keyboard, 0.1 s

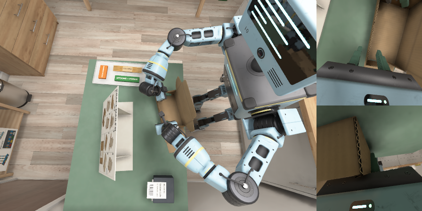R 119 892 347, 68 71 16, -23 0 97, 9. L 73 840 137, -10 92 38, 98 2 21, 42. Base. Camera 1770, 5 96 28, 100 -5 0

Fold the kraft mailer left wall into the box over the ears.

R> x1 L> d11 r4 s15 i4 z14
